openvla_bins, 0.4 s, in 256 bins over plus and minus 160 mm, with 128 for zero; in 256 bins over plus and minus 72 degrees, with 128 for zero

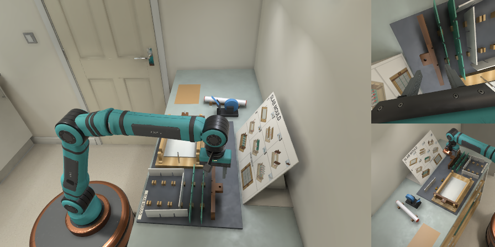R 114 196 895, 7 77 64, -98 -6 18, 57. Camera 845, -7 -77 -63

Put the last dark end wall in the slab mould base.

131 143 130 127 125 126 132
